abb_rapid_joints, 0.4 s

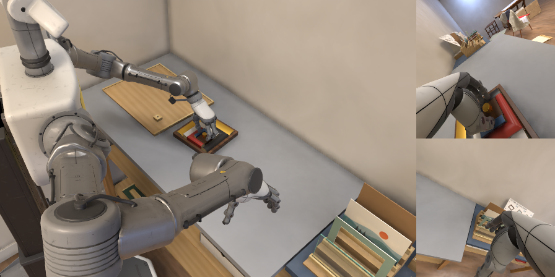R joints 46 121 -57 129 -96 37 -142, 428 -420 377, 0 0 -100, 100 0 0, 104, tips 9 -10 133, 25 112 135, 6 113 135, -11 113 131. L joints 28 44 -45 102 65 -53 -26, 583 181 61, 3 -1 -100, -37 93 -2, 39, tips 14 -23 134, 26 -79 135, 6 -78 135, -11 -45 67. Torso joints 916. Base. Camera 81 -916 1194, 31 65 -69, 91 -42 1
T_ROB_R: MoveAbsJ [46.0,120.9,-56.7,129.2,-96.3,36.6,-141.6], vmax, fine, tool0;
T_ROB_R: g_MoveTo 103.7;
T_ROB_R: Set_thumb [8.8,-10.0,133.1];
T_ROB_R: Set_index [24.9,112.3,134.9];
T_ROB_R: Set_middle [6.5,112.7,135.3];
T_ROB_R: Set_ring [-11.4,113.1,131.3];
T_ROB_L: MoveAbsJ [27.6,44.4,-44.8,102.0,65.4,-53.4,-26.2], vmax, fine, tool0;
T_ROB_L: g_MoveTo 39.3;
T_ROB_L: Set_thumb [14.0,-22.8,133.8];
T_ROB_L: Set_index [25.8,-78.7,134.9];
T_ROB_L: Set_middle [6.3,-78.0,135.1];
T_ROB_L: Set_ring [-10.6,-44.6,66.8];
Set_torso [915.9];
Set_base [0.0,0.0,0.0];

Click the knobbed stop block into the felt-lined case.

T_ROB_R: Set_index [24.9,112.2,134.9];
T_ROB_R: Set_middle [6.5,112.7,135.4];
T_ROB_L: MoveAbsJ [27.7,44.6,-44.6,102.5,65.4,-53.8,-25.8], vmax, fine, tool0;
T_ROB_L: g_MoveTo 41.7;
T_ROB_L: Set_thumb [13.9,-22.0,133.8];
T_ROB_L: Set_index [25.6,-79.3,134.8];
T_ROB_L: Set_middle [6.5,-79.4,135.1];
T_ROB_L: Set_ring [-10.6,-43.8,70.6];
Set_base [0.0,0.1,0.0];
